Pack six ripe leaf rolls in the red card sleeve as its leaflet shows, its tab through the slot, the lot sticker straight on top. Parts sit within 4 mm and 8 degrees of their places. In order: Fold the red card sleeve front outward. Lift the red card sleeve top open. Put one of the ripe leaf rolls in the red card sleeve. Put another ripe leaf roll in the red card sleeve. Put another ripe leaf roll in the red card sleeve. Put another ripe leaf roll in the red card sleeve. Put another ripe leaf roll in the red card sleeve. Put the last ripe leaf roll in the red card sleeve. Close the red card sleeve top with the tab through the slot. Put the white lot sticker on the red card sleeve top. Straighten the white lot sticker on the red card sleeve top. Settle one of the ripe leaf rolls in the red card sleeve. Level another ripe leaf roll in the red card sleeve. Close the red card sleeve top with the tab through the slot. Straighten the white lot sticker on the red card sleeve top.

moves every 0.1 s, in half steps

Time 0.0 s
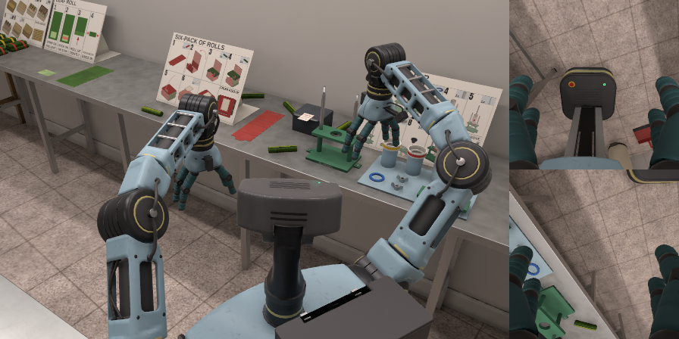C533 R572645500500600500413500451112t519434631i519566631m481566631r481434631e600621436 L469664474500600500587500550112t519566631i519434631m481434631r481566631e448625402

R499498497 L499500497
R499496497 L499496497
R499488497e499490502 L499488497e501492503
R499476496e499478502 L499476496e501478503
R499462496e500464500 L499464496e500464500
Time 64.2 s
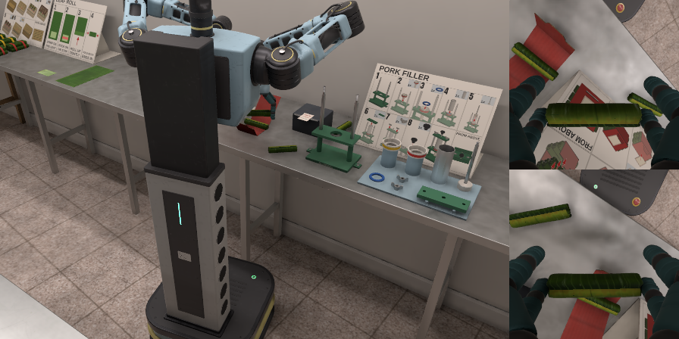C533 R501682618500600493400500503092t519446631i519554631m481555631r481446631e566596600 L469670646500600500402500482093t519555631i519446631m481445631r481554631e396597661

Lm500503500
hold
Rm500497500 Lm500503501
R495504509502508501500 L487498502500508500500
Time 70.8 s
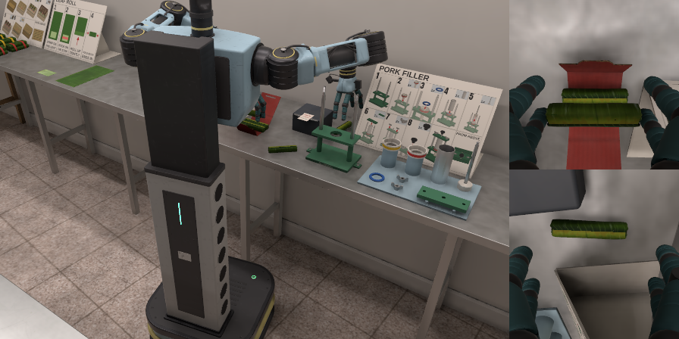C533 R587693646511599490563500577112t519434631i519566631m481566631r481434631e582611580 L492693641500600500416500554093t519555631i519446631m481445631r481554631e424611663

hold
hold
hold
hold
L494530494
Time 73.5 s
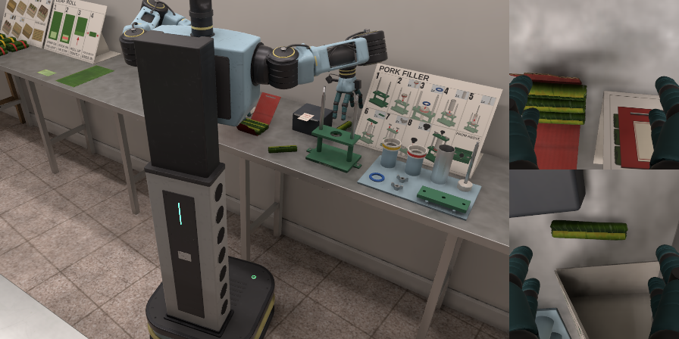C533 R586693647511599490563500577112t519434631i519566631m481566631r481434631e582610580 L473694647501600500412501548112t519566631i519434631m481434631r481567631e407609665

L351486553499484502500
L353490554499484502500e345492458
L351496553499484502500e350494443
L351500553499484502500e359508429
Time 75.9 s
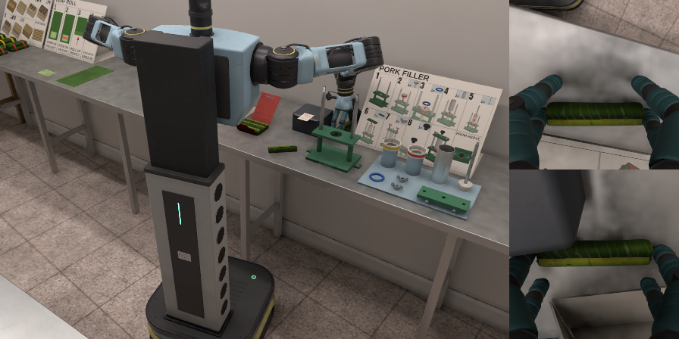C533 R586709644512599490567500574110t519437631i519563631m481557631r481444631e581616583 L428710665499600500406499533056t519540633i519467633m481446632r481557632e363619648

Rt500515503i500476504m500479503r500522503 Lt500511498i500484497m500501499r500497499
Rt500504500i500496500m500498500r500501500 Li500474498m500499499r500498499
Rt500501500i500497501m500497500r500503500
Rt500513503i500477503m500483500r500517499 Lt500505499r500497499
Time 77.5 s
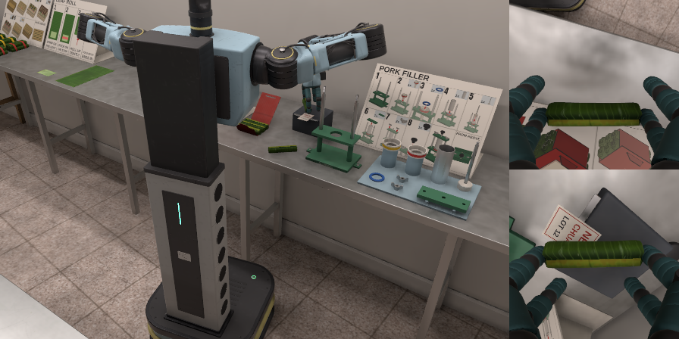C533 R548685645509600501489500599084t519450631i519550631m481540631r481462631e581606581 L428695665499600500406499533093t519554631i519445631m481444631r481555631e359615644

R337508496497424508500i500499500m500504500e459496577 Lr500497501
R337512496497424509500t500501500i500499500r500497500e451498583
R337514496497424509500t500501500i500499500
R337518496495426509500i500499500m500502500r500498500 Lr500496501
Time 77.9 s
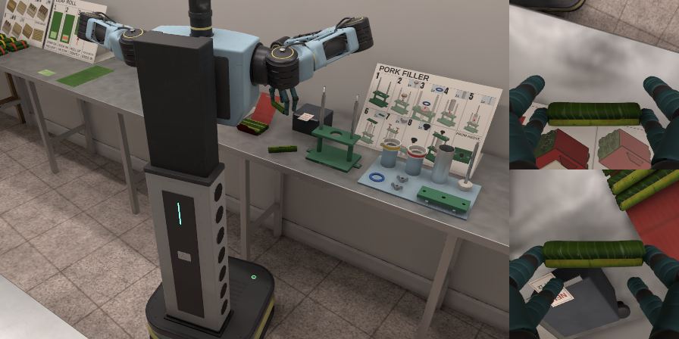C533 R522687645505600502449501586087t519448631i519551631m481543631r481459631e574605594 L428695665499600500406499533093t519554631i519445631m481445631r481555631e359615645

R337520496496426507500
R337522496496424507500t500501500 Lm500504500
R354520495497432508500e415522577
R401514494498454506500e439512549
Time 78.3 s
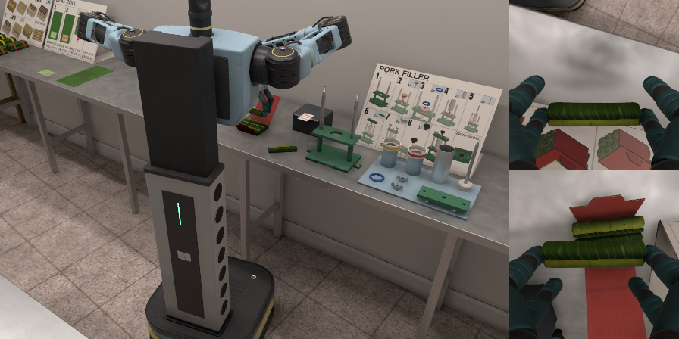C533 R497690645502600500420501559088t519448631i519552631m481544632r481458631e561608608 L428695665499600500406499533093t519554631i519445631m481445631r481555631e359615645

hold
Lr500496500
Rr500499500
Ri500498501
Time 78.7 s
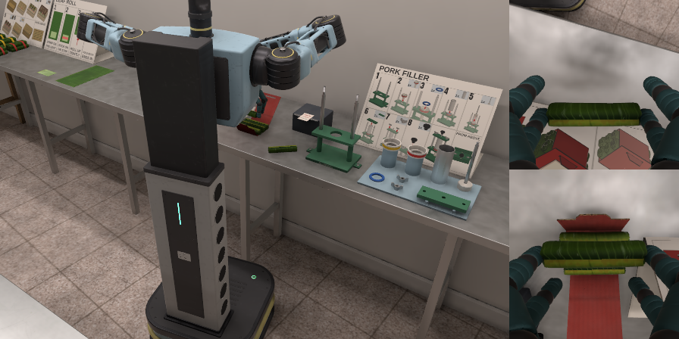C533 R493691644501600500416501554089t519447631i519552631m481544632r481458631e557609611 L428695665500600500406499533093t519554631i519445631m481445631r481555631e359615644

R499500497499500502500 Lr500496501
hold
hold
L503498497m500503501
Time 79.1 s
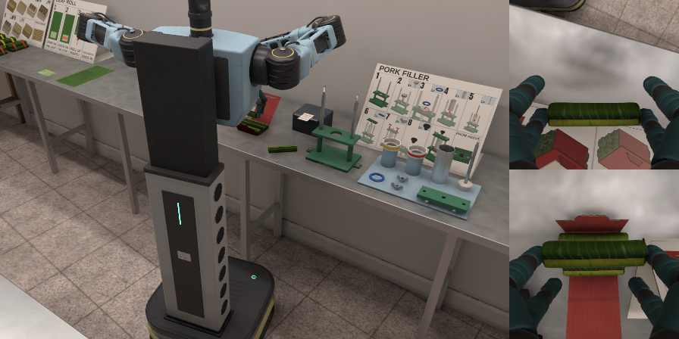C533 R493691644500600500416500554090t519447631i519553631m481544632r481458631e557609611 L428695665500600500406500533093t519554631i519445631m481446631r481555631e359615644

hold
hold
Lr500496500
Lm500504501
hold
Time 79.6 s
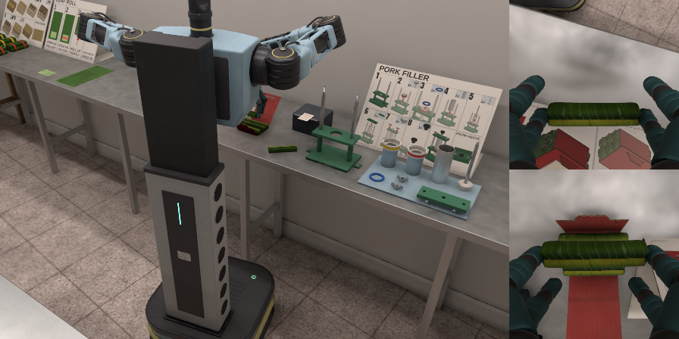C533 R493691644500600500416500554090t519447631i519554631m481544632r481458631e557609611 L428695665500600500406500533093t519554631i519445631m481445631r481554631e359615645

R503500499
R520508523508500496500
R540522551516500491500 Lr500497501
R551536568522500486500
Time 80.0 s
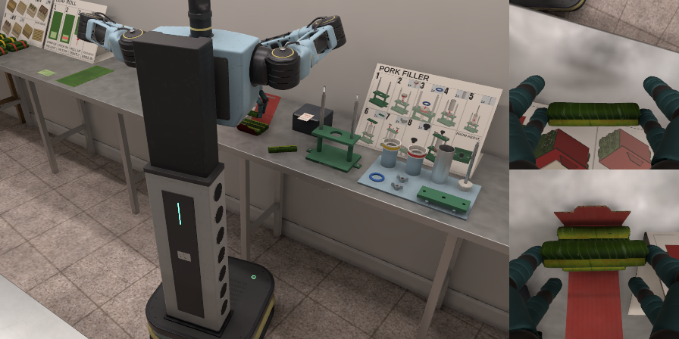C533 R495692647502600503416500554090t519447631i519554631m481544632r481458631e557609611 L428695665500600500406500533093t519554631i519445631m481445631r481554631e359615645

R551544568522502486500
R538548549516502489500
R521548526
R508540509 L501498496
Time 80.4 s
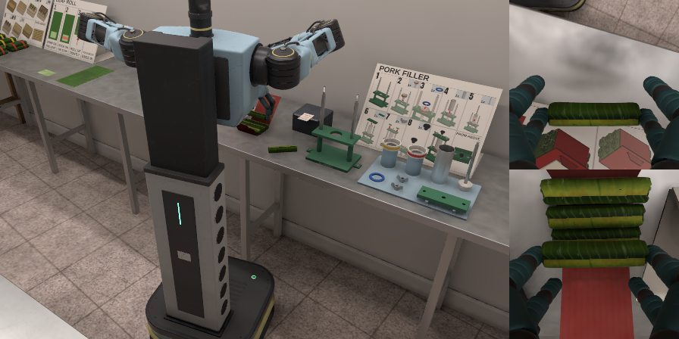C533 R502700657509599512417501555090t519447631i519554631m481544632r481458631e556613612 L428695665500600500406500533093t519554631i519445631m481446631r481554631e359615645

R502526501t500501500i500497500
R503514499i500499500
Rt500499500i500501500 Lr500497500
R501502498t500497500i500503500m500503500r500497500
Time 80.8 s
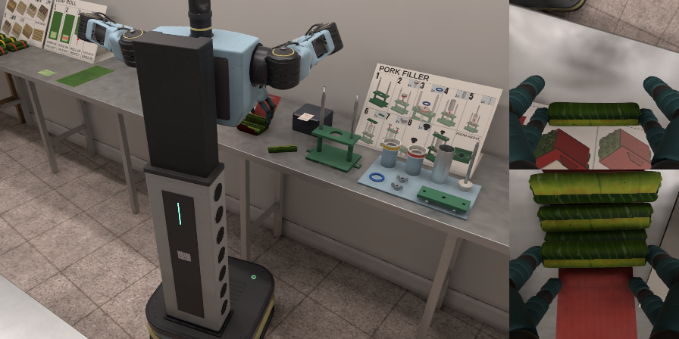C533 R503704657509599513417501555092t519446631i519554631m481544632r481458631e555615613 L428695665500600500406500533093t519554631i519445631m481446631r481554631e359615645

Rt500495500i500505500m500505500r500495500
R501500498t500488500i500512500m500519500r500479500
Ri500510500m500519500r500478500
Rt500494500i500506500 Lm500503500r500497501
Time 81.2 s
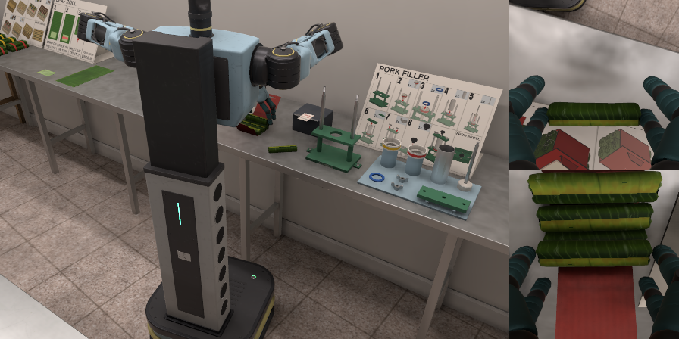C533 R502704658509599513417500555112t519435631i519565631m481559632r481441632e555615613 L428695665500600500406500533093t519554631i519445631m481446631r481554631e359615645

Rr500493499
hold
Lr500497501
hold
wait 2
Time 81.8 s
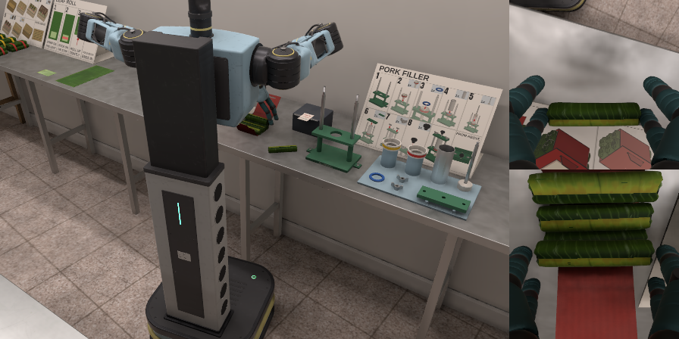C533 R503704658509599513417500555112t519434631i519566631m481566631r481434631e555615613 L428695665500600500406500533093t519554631i519445631m481446631r481555631e359615645

hold
R503498497
R504500495
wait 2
Lm500502501r500497500
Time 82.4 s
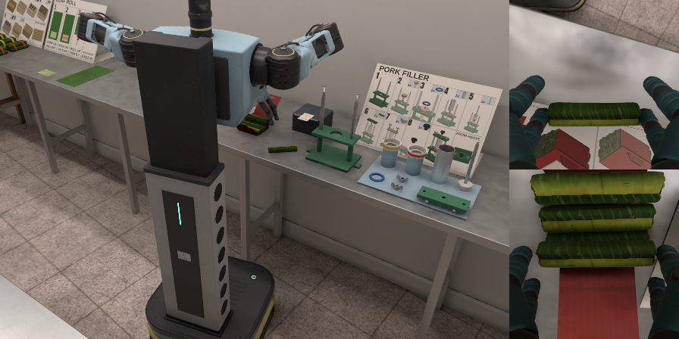C533 R503704657509599513417500555112t519434631i519566631m481566631r481434631e555615613 L428695665500600500406500533093t519554631i519445631m481446631r481555631e359615645

R501498498
hold
R501488498e497488501 L509492486497498501500
R501466498 L527476456488498504500
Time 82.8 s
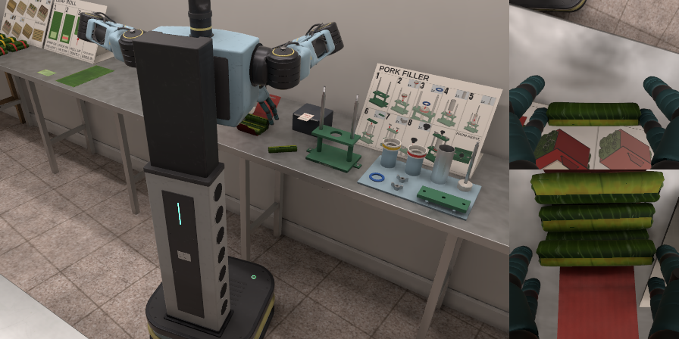C533 R503703657509599513417500555112t519434631i519566631m481566632r481434631e555615613 L429695664499600499405500532093t519554631i519445631m481445631r481554631e359615645

R501440490500494500500 L548460426479498506500
R505424472499484502500 L561450407472498507500
R510422444497468503500 L566448398470498509500m500503500
R514430416492450504500 L567446396467498510500e572474550
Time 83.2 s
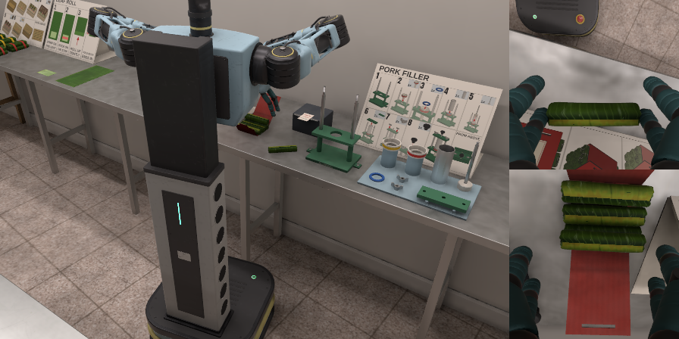C533 R504692652507599513411500546112t519434631i519566631m481566632r481434631e559608610 L438687650495599485405500531093t519554631i519445631m481445631r481554631e366612651

R515440393490436503500 L559452406470498509500e572478543
R518446379489426502500 L541466436e552486528
R514454389489432501500 Lm500503501
R509470423492454499500 L506494487496500501500
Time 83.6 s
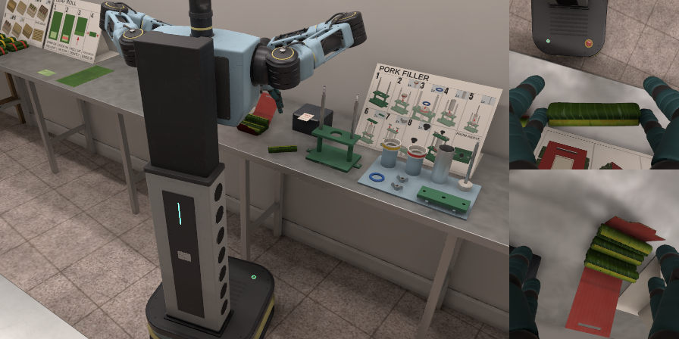C533 R506683635501599510400500510112t519434631i519566631m481566632r481434631e569603599 L445682639492596475405500531093t519554631i519445631m481445631r481554631e375609656

Re512488483 L499498496
Lm500504500
hold
hold
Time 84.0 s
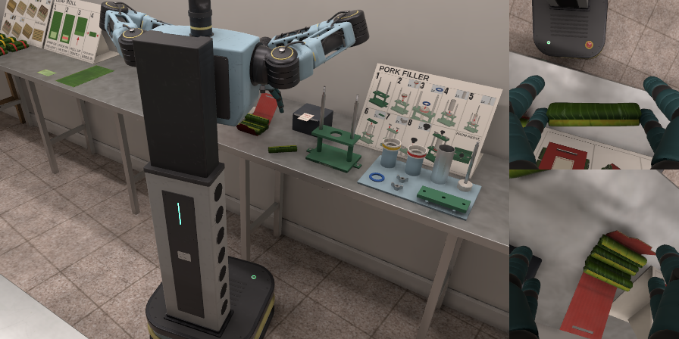C533 R506682632501600508400500504112t519434631i519566631m481566632r481434631e571601597 L444682639492596474405500531093t519554631i519445631m481446631r481555631e375609656

hold
Lm500503501r500497501
B500500499
B500501497
B499502495
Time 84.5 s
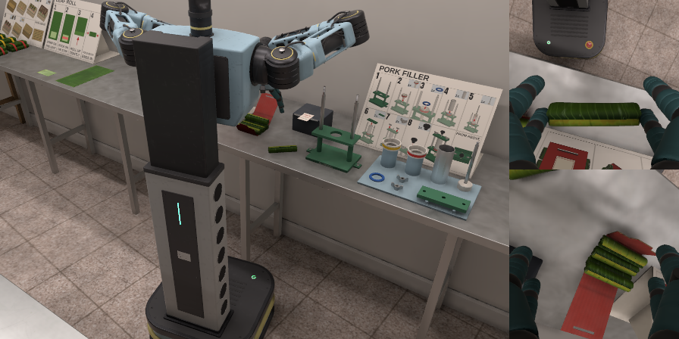C533 R506682632501600508400500504112t519434631i519566631m481566632r481434631e571601596 L445682639492596474405500531093t519554631i519445631m481446631r481555631e375609657

B499503492
B499504490
B499505488
B498506487
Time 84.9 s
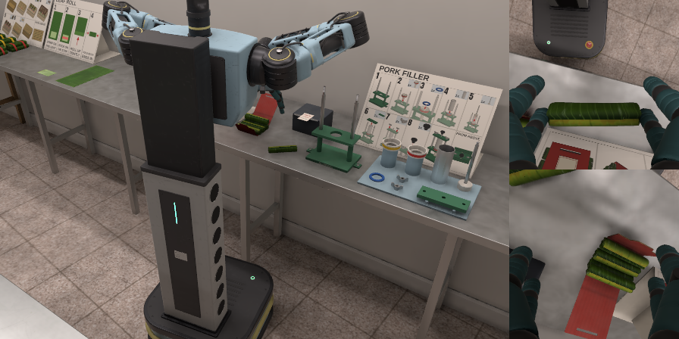C533 R507682630501600508400500507112t519434631i519566631m481566632r481434631e570601593 L445682640491596474406500534093t519554631i519445631m481446631r481555631e377609659

B498506485
B498506484
B498506483
B498507482
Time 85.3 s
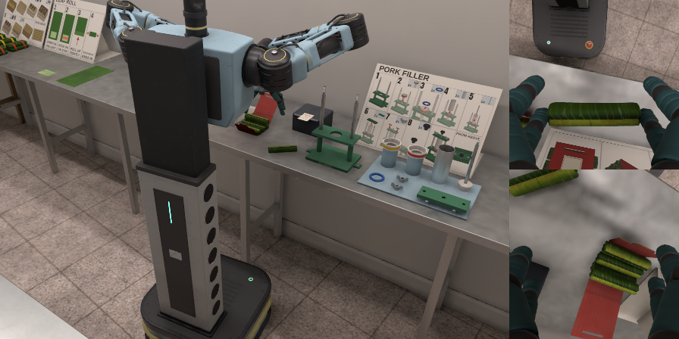C533 R507682628501600508401500512112t519434631i519566631m481566632r481434631e569601588 L446682640490596475408500538093t519554631i519445631m481446631r481555631e378609663

B498507482
B498507483
B498507483
B498507484
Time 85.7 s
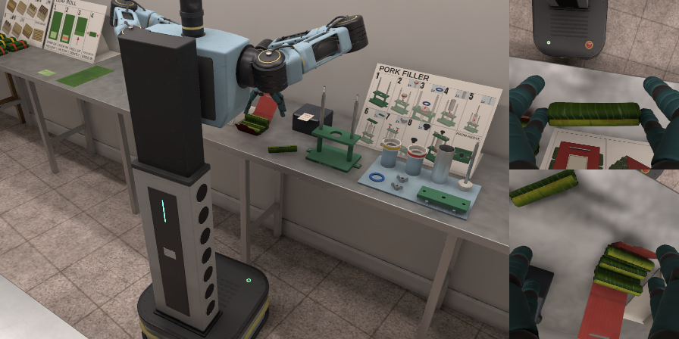C533 R508682626502600508401500517112t519434631i519566631m481566632r481434631e567601583 L447682641488596475410500543093t519554631i519445631m481446631r481555631e381609667

B498506485
B498505487
B499504488
Lr500496501 B499504490
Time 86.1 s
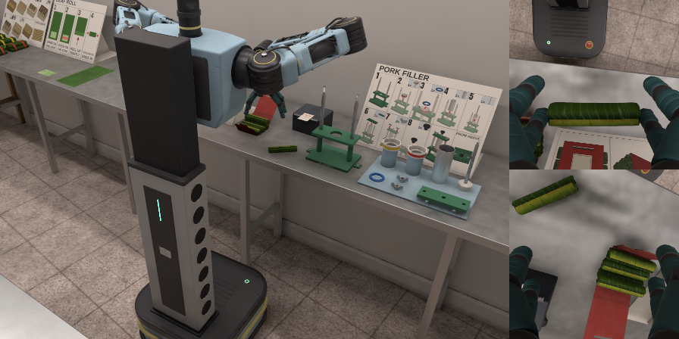C533 R508682624502600508402500521112t519434631i519566631m481566632r481434631e566601579 L448682642488596476411500546093t519554631i519445631m481446631r481555631e383609670

B499503493
B499502496
B500501498
B500500498
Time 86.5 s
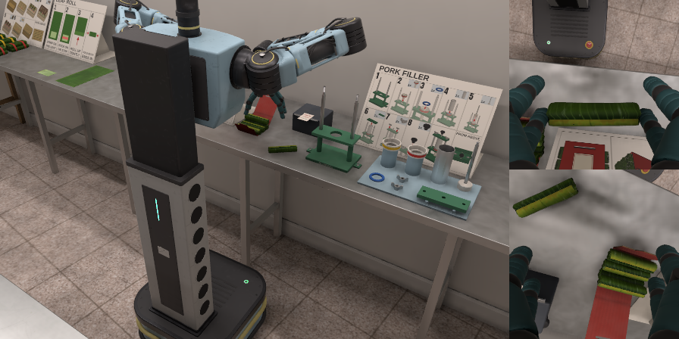C533 R508682623502600508402500522112t519434631i519566631m481566632r481434631e565601577 L448682642487596476412500547093t519554631i519445631m481445631r481554631e384609671

Lr500497500 B500501497
B499502495
B499503493
B499504490
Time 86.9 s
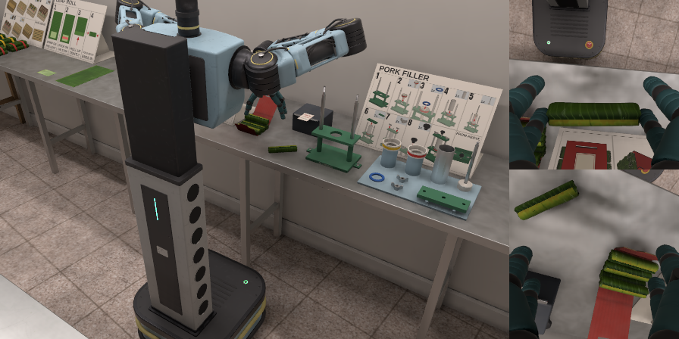C533 R508682622502600508403500524112t519434631i519566631m481566632r481434631e565601576 L449682642487596476413500549093t519554631i519445631m481445631r481554631e384609672

B499505488
B498505486
B498506485
B498506484
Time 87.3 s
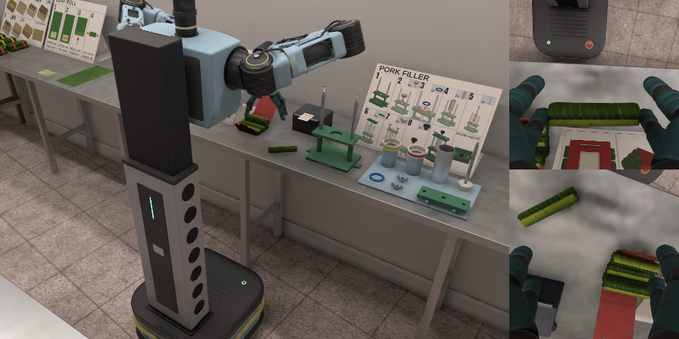C533 R508682620503600508404500528112t519434631i519566631m481566632r481434631e563601572 L450682642486596477415500552093t519554631i519445631m481445631r481554631e387609675

B498507483
B498507482
B498507482
Lm500503500 B498507483
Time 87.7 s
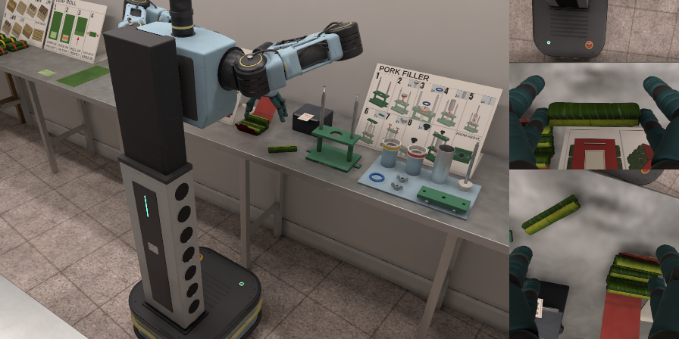C533 R508682618503600508405500532112t519434631i519566631m481566632r481434631e560601566 L451682643485596477418500557093t519554631i519445631m481445631r481554631e390609679

B498507483
B498506484
B498505485
B498505487
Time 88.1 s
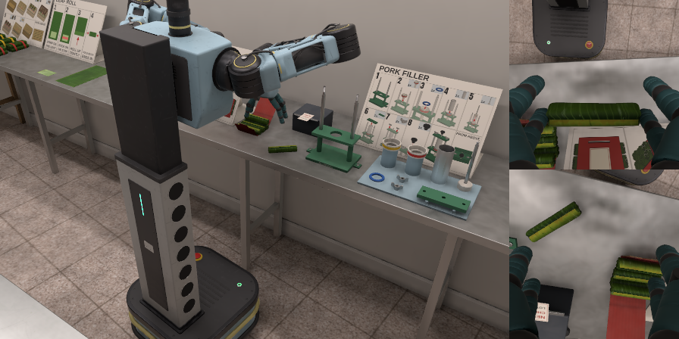C533 R508682616503600507407500537112t519434631i519566631m481566632r481434631e558601562 L453682643484596478420500560093t519554631i519445631m481445631r481554631e392609682

Lm500503501 B498505489
B499504491
B499503494
Lm500503501 B500501496
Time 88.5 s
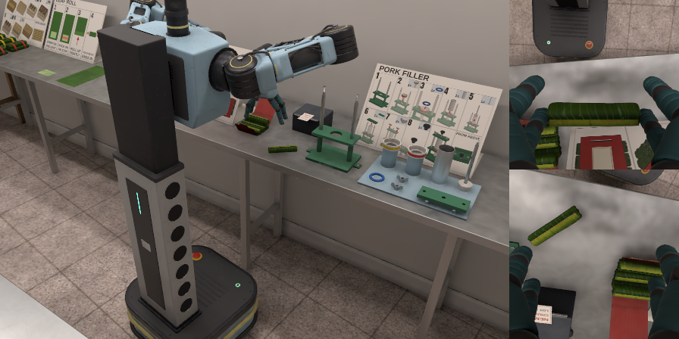C533 R508682615504600507408500539112t519434631i519566631m481566632r481434631e556601559 L453682644483596478422500562093t519554631i519445631m481445631r481554631e394609684

B500501497
B500502494
B498504489
B498504489
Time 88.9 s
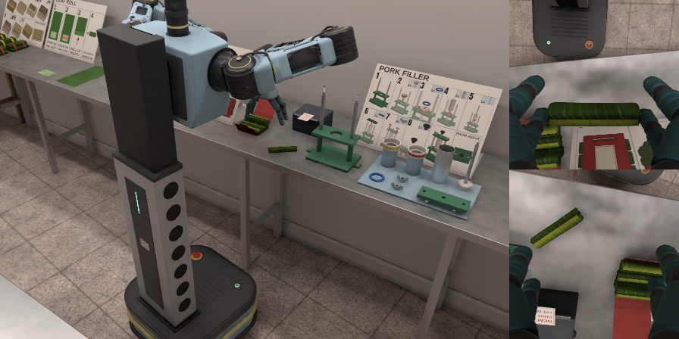C533 R508682613504600507409500541112t519434631i519566631m481566632r481434631e555601557 L454682643483596479423500564093t519554631i519445631m481445631r481554631e395609685

hold
hold
hold
Lr500498501
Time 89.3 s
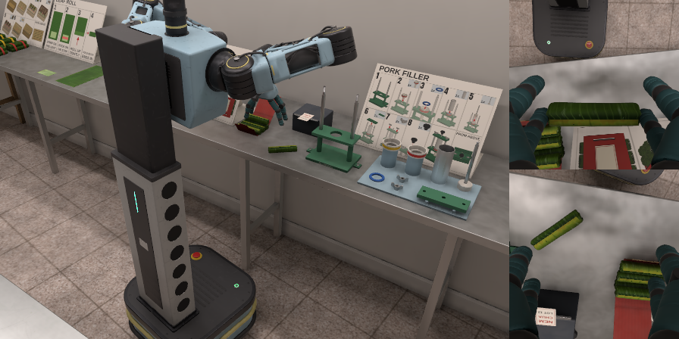C533 R508682613504600507409500541112t519434631i519566631m481566632r481434631e554601556 L454682644483596479423500564093t519554631i519445631m481445631r481554631e396609685

hold
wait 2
Lm500503500
hold
Lr500497500
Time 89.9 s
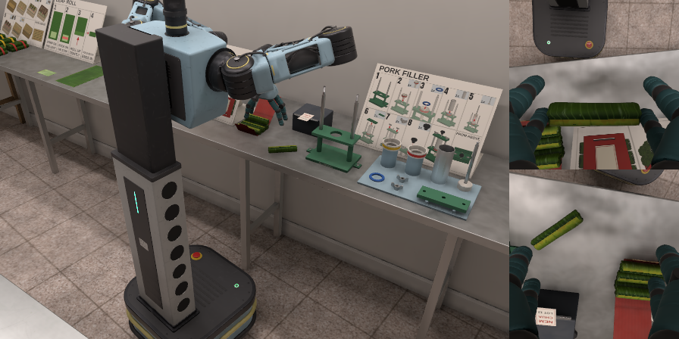C533 R508682613504600507409500541112t519434631i519566631m481566632r481434631e555601556 L454682643483596479423500564093t519554631i519445631m481446631r481555631e396609685

hold
hold
R518512483497480501500 L548510495508496494500r500496500
R541526467495460503500 L596520490517490487500
R558538454492444504500 L638530485523486482500
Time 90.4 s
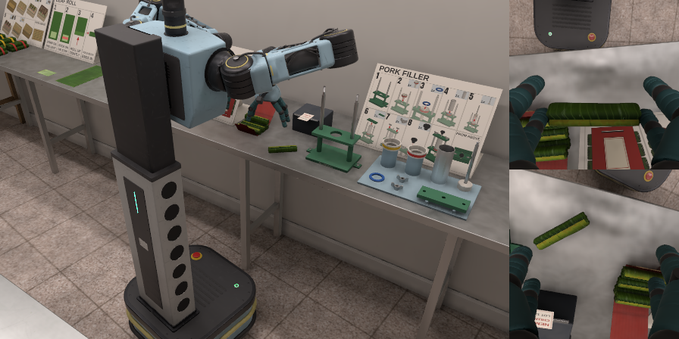C533 R511685611502600506404500530112t519434631i519566631m481566632r481434631e556602553 L462684643486598484422500562093t519554631i519445631m481445631r481554631e402609686

R565542450491438501500 L654532482525486481500r500497501
R563542450491436501500 L656532483526486479500e645502471
R558540452490438499500e508514450 L645530484526486479500
R541528465492456499500e505508468 L604522487518490483500
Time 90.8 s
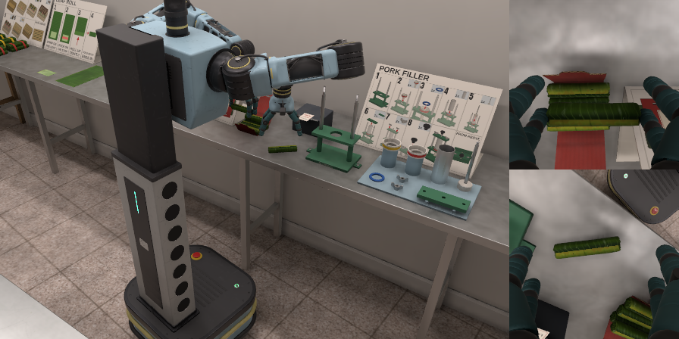C533 R522692603500600501400500495112t519434631i519566631m481566632r481434631e558606543 L487690641496600497417498556093t519554631i519445631m481445631r481555631e425610682

R522514480496476499500 L558512492
L520504496504498493500
hold
hold
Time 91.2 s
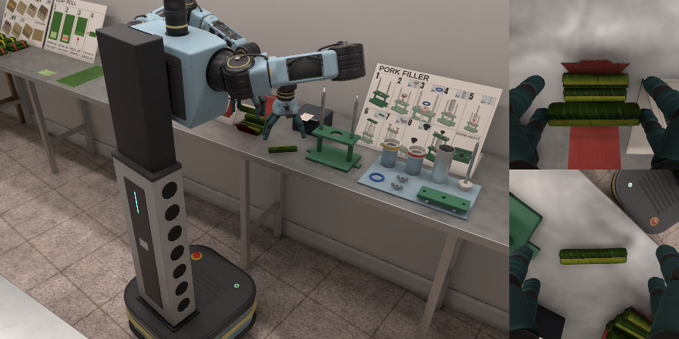C533 R524693601500600500401500488112t519434631i519566631m481566632r481434631e558606540 L492691641499600500416500554093t519554631i519445631m481445631r481555631e432610680

hold
Lm500503501
hold
R497500501
hold
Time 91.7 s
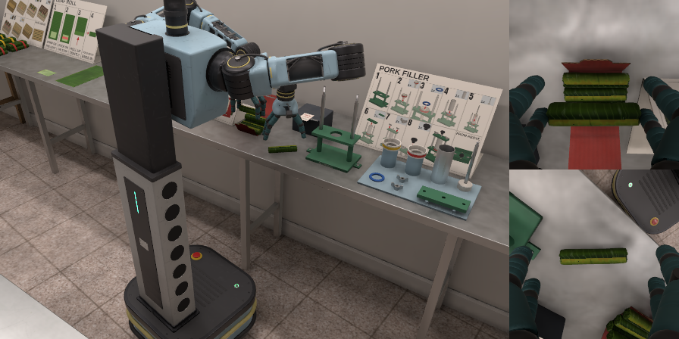C533 R524693601500600500401500488112t519434631i519566631m481566632r481434631e558606540 L492691641500600500416500554093t519554631i519445631m481445631r481555631e432610680

hold
R497498501
hold
hold
L504530514
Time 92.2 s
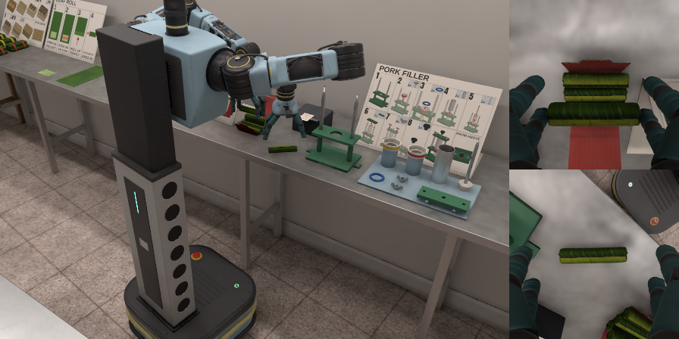C533 R524693602500600500401500488112t519434631i519566631m481566632r481434631e558606541 L492691641500600500416500554093t519554631i519445631m481445631r481555631e432610680

L510558527
L510574527
L505566516
L502546507501502498500
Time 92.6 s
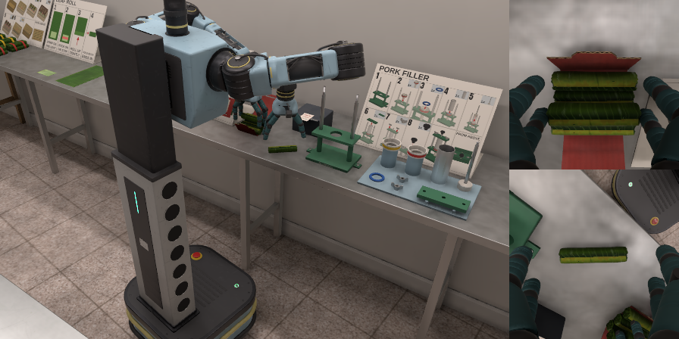C533 R524693602500600500401500488112t519434631i519566631m481566632r481434631e558606541 L494702644499600500416500554093t519554631i519445631m481445631r481555631e433615680

L501526504t500506500i500494500m500497501r500502501
Lt500511500i500489500m500489500r500510501
L499504502t500510500i500490500m500488500r500512500
Lr500509499
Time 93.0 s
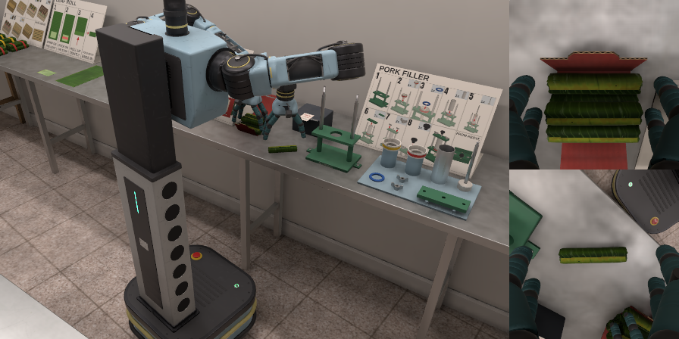C533 R524693602500600500401500488112t519434631i519566631m481566632r481434631e558606541 L494704645500600500416500555112t519565631i519435631m481435632r481565632e433617679

Lm500497499r500503499
hold
Lm500501500
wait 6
L496474501
L499446504t500494500i500506500m500506500r500494500
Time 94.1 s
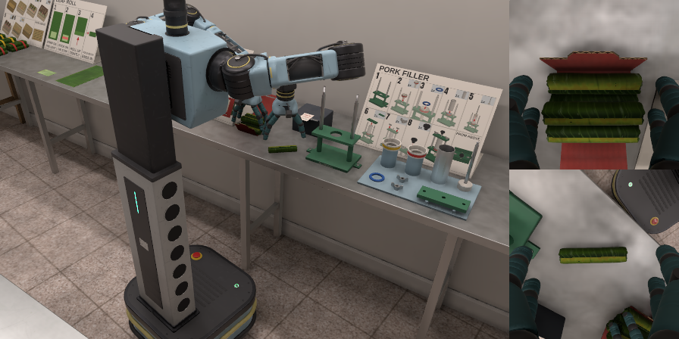C533 R524693602500600500401500488112t519434631i519566631m481566632r481434631e558606541 L494703645500600500416500555112t519566631i519434631m481434631r481566631e433617679

L509424516t500488500i500512500m500512500r500488500
L525418534497500501500t500488500i500512500r500488500
L545422562495498503500t500489500i500511500m500510500r500489500
L562428584494498504500t500488500i500511500m500510500r500489500e513476492
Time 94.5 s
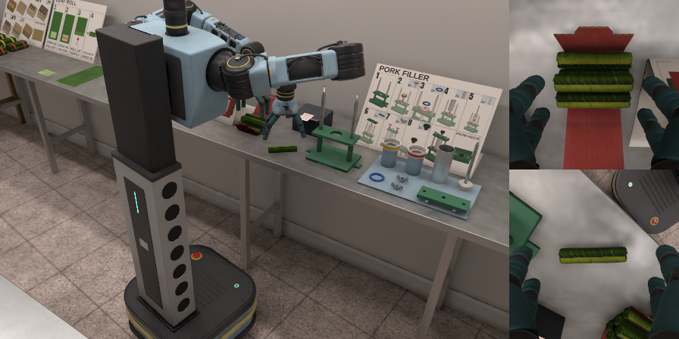C533 R524693601500600500401500488112t519434631i519566631m481566632r481434631e558606541 L497691650500600499416500555089t519552631i519447631m481446632r481553631e431612680

L574434601494498504500t500488500i500511500m500511500r500489500
L577442608494500504500t500489500i500511500m500510500r500489500
L570462612495500503500t500489500i500511500m500510500r500489500
L556486608495500503500t500495500i500511500m500510500r500490500
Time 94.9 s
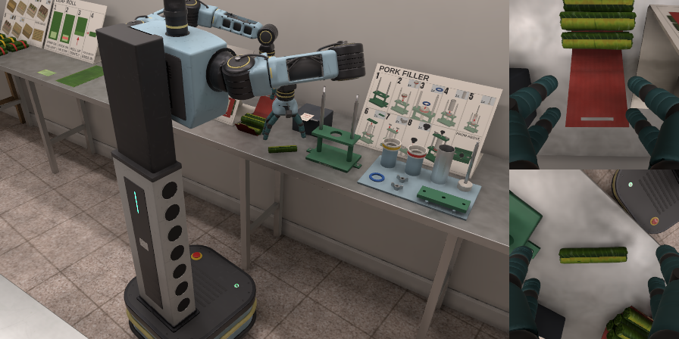C533 R524693602500600500401500488112t519434631i519566631m481566632r481434631e558606541 L510681667497600495416500554062t519538631i519459631m481458632r481540632e437611677

L534500579t500496500i500505500m500509500r500496500
Lt500498500i500504500m500504500r500496500
L503502516t500499500
Lt500495499i500509499m500507499r500491499
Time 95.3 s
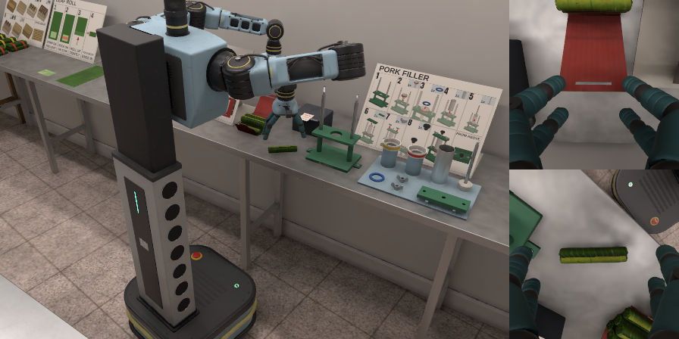C533 R524693602500600500401500488112t519434631i519566631m481566632r481434631e558606541 L514681677496600493416500554052t519534631i519466631m481465632r481534632e441613675

Lt500499500i500501500m500501500r500499500
Lm500501500
R498522499500498500500 Lm500499500
R500560500 L498500499r500501500
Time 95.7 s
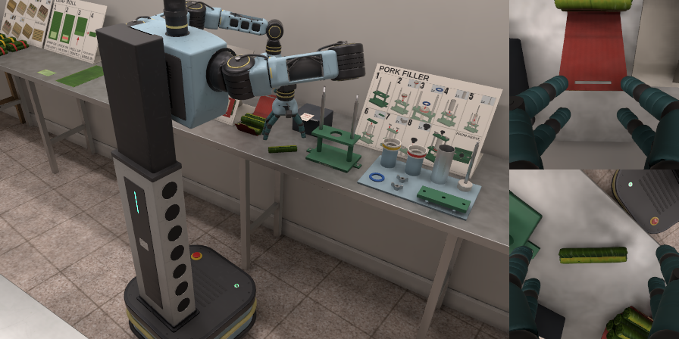C533 R524693602500600500401500488112t519434631i519566631m481566632r481434631e558607541 L514681677496600494416500554049t519533631i519468631m481467631r481533631e441613675

R501588498500496500500
R501592498e502558524
R501574498t500512500i500488500m500489499r500511500e501550517
R499548497t500508503i500488504m500489503r500512504e499534508
